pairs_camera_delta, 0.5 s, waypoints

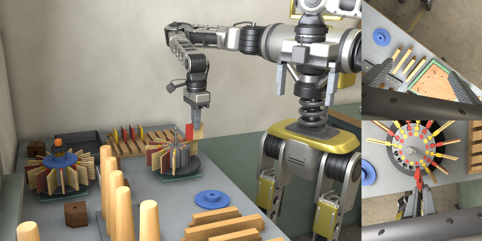R 51 16 1270, 1 95 32, -36 -30 88, 6. L 280 -58 859, 0 95 32, 69 24 -69, 110. Base. Camera 585, 0 -95 -32

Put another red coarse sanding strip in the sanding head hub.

R: position x=+2 y=+6 z=-1 rotation rx=+0.1 ry=+1.6 rz=+0.7 grip=-6 | L: position x=+0 y=+0 z=+1 | base forward=+0 left=+0 turn_left=+0.0
